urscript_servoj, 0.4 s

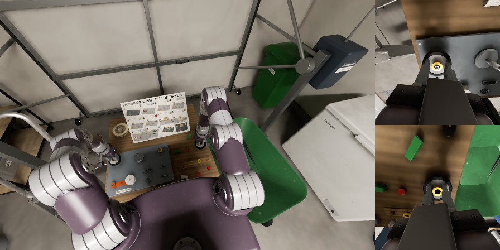R joints 5 79 -10 103 2 7 -23, 446 -223 36, 0 0 -100, 26 -96 0, 24. L joints 21 49 54 47 0 30 -37, 463 346 64, 0 0 -100, -26 -97 0, 38. Torso joints 908. Base. Camera 15 -18 914, 56 -15 -82, -25 -97 0
servoj([0.0911, 1.3806, -0.1679, 1.8026, 0.0363, 0.1241, -0.3938]) # right
rq_move(191) # right
servoj([0.3739, 0.8477, 0.9503, 0.8250, 0.0045, 0.5172, -0.6421]) # left
rq_move(153) # left
set_torso([0.908])
set_base([0.000, 0.000, 0.0000])

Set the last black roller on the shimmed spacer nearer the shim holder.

servoj([0.0492, 1.2773, -0.1674, 1.8821, 0.0303, 0.1465, -0.3455]) # right
rq_move(254) # right
servoj([0.3593, 0.7087, 0.9924, 0.9180, 0.0051, 0.5203, -0.6280]) # left
set_base([0.000, 0.000, -0.0002])
